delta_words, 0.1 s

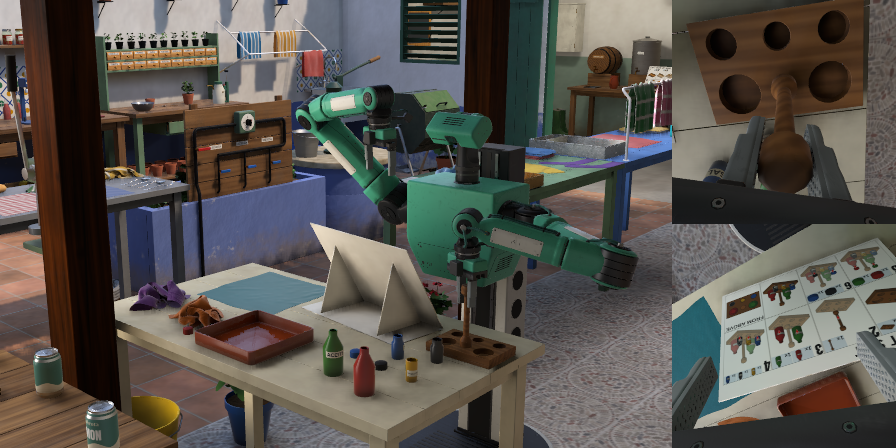R 128 446 2516, 3 100 3, 50 1 -87, 110. L 336 734 2153, 1 100 1, 49 0 -87, 30. Base. Camera 887, 0 24 97, 100 1 0

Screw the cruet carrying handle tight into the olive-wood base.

R near 1 L right 1 down 6 away 1 cw 11 close 30 B500500500
